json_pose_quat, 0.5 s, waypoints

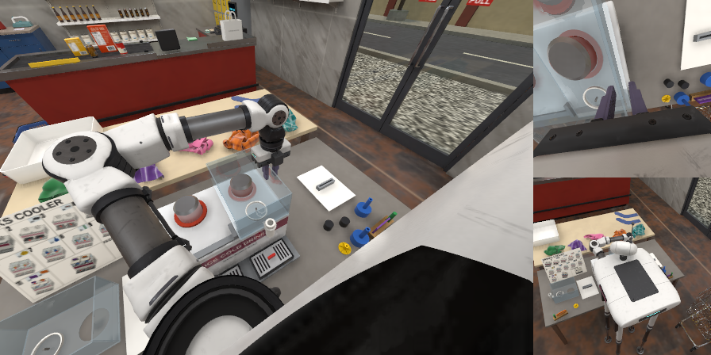R 586 -260 302, 0 0 -100, 0 -100 0, 24. Base. Camera 238 -40 742, 58 -34 -74, -51 -86 0
{"arm": {"position": [0.586, -0.260, 0.302], "rotation": [0.002, -1.000, 0.000, -0.001], "gripper": 0.024}, "base": [0.000, 0.000, 0.000]}

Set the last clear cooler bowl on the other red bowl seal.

{"arm": {"position": [0.587, -0.250, 0.378], "rotation": [0.002, -1.000, -0.018, 0.000]}}
